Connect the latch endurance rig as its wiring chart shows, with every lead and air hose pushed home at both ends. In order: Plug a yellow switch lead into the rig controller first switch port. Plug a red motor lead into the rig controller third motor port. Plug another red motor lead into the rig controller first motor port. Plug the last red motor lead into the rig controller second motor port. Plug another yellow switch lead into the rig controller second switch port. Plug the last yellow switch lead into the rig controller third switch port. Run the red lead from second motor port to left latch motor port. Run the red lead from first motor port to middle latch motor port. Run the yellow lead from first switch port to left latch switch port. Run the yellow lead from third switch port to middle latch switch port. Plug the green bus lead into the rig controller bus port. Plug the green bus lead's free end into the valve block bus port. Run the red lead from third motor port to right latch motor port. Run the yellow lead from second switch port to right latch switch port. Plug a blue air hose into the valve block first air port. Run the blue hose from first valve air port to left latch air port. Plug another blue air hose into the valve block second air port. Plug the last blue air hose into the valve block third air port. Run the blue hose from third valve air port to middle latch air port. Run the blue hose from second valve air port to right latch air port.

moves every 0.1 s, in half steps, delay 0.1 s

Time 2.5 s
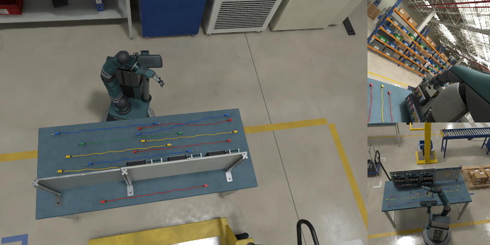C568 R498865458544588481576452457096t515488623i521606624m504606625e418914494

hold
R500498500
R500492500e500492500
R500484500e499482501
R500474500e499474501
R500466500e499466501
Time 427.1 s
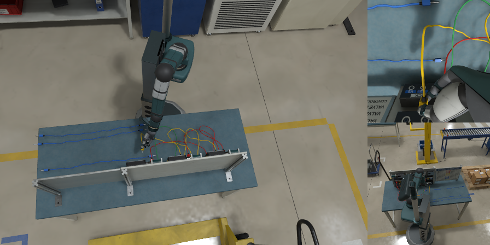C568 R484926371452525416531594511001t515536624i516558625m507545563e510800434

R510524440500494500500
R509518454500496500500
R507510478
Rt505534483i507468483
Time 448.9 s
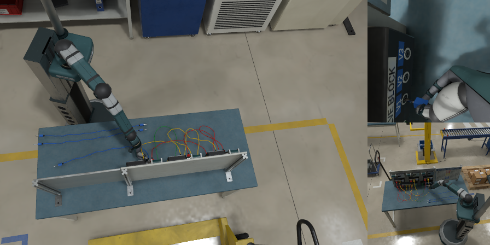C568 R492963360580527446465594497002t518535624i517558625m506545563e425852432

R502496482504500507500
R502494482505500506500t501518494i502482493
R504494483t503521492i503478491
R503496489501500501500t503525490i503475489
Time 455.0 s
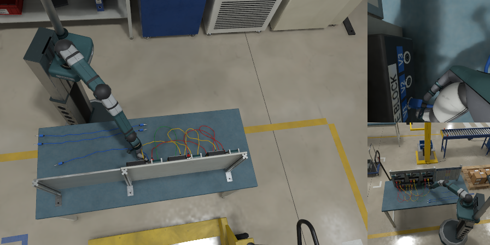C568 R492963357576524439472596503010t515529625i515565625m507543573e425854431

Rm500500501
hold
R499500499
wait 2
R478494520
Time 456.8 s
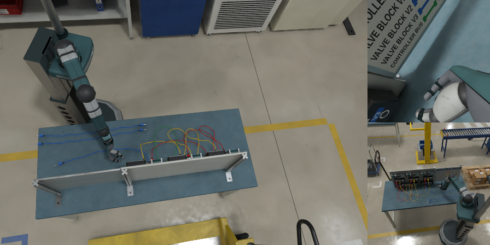C568 R443961361583542462444564448010t515529625i516565625m506543575e406837418

R417498492477472540500
R418496494479472539500
R420496495480474540500
R421496494481474542500
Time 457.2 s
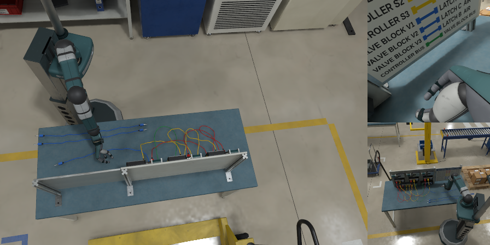C568 R425961360575559471442537428010t515529625i516565625m506543575e396835414

R421498494483474543500
R420498495483474543500
R422498495484474545500
R422498495487474545500
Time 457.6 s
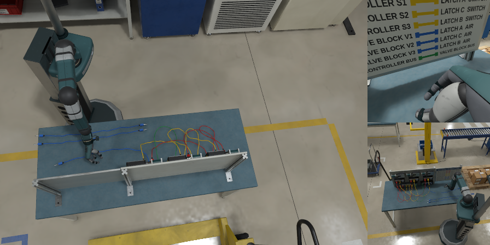C568 R408961359559577475450510414010t515529625i516565625m506543575e386833412

R424496494487474545500
R424498497490474545500
R424500497491474546500
R425500495491476546500
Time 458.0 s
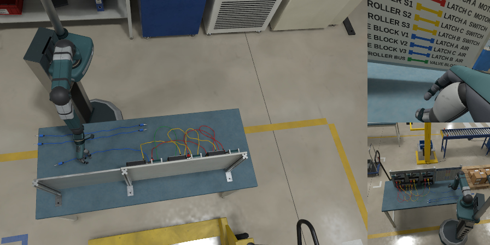C568 R391961359536590476468488406010t515529625i516565625m506543575e377831410

R425498495491476546500
R425500495494476546500
R427500497495476548500
R425500498495476548500
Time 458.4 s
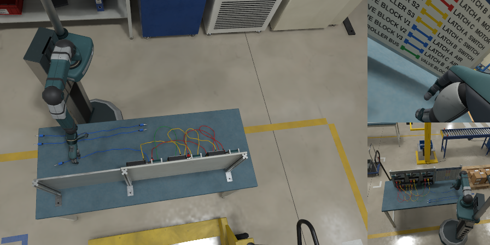C568 R374961358508596475492475403010t515529625i516565625m506543575e368830410

R425502498498476548500
R429504497498476548500
R435504497498476548500
R443506498499474547500
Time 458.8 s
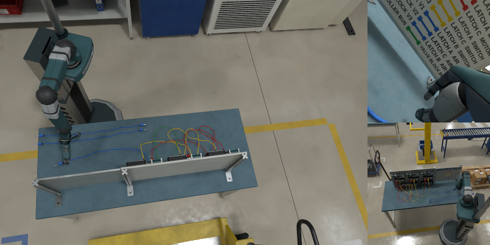C568 R358961357479594472519475405010t515529625i516565625m506543575e361830410

R453510499501474545500
R467512500501472545500
R477514502501470545500
R489518502501472543500
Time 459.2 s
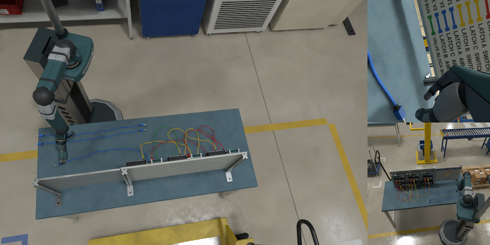C568 R348963357455582465544486411010t515529625i516565625m506543575e357833410

R496518501500474535500
R499512501501484521500
hold
hold
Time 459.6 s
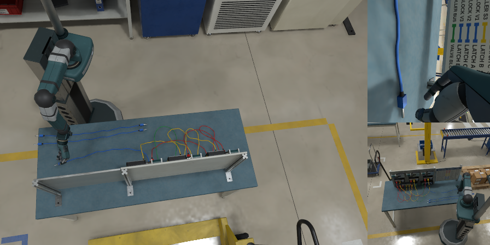C568 R346965357443570457560500420010t515529625i516565625m506543575e357838409

R500498500500500500500
hold
R500504500
R500522500
